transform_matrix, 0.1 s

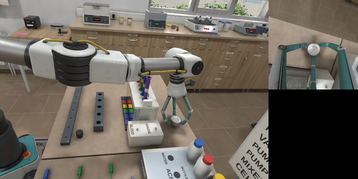R 715 -573 29, 12 -17 -98, -68 -74 4, 53, tips 0 -34 199, 28 16 200, -29 17 199. Base. Camera 213 -850 526, 54 64 -55, 80 -59 10
matrix: 0.727 -0.676 0.122 0.715 -0.655 -0.736 -0.171 -0.573 0.206 0.044 -0.978 0.029; gripper: 0.053; thumb: 0.000 -0.034 0.199; index: 0.028 0.016 0.200; middle: -0.029 0.017 0.199
base: 0.000 0.000 0.000

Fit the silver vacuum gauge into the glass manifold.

matrix: 0.727 -0.676 0.122 0.715 -0.655 -0.736 -0.171 -0.573 0.206 0.045 -0.978 0.029; gripper: 0.046; thumb: 0.000 -0.030 0.199; index: 0.025 0.015 0.200; middle: -0.026 0.014 0.199
